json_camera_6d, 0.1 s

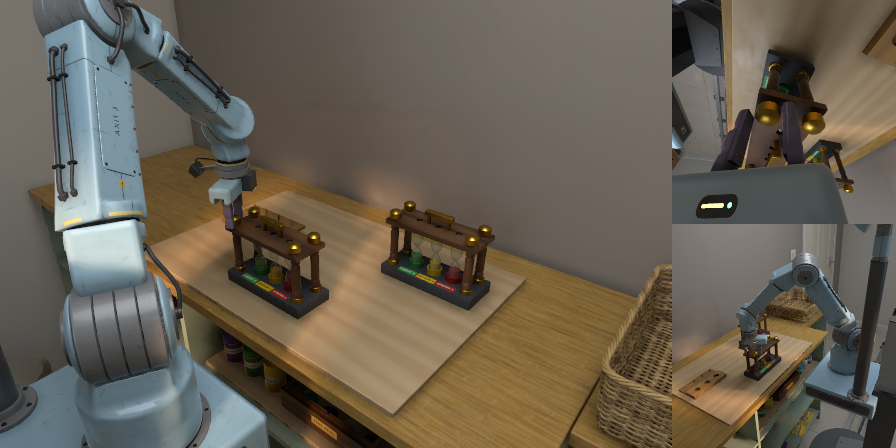R -205 -21 1039, 1 89 45, 20 -44 88, 36. Base. Camera 614, -1 -89 -45
{"arm": {"position": [-0.205, -0.021, 1.039], "rotation": [-0.980, -0.083, 0.178, 0.197, -0.441, 0.876], "gripper": 0.036}, "base": [0.000, 0.000, 0.000]}

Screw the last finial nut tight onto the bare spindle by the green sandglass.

{"arm": {"position": [-0.212, -0.021, 1.038], "rotation": [-0.960, 0.132, -0.245, -0.278, -0.428, 0.860], "gripper": 0.036}, "base": [0.000, 0.000, 0.000]}
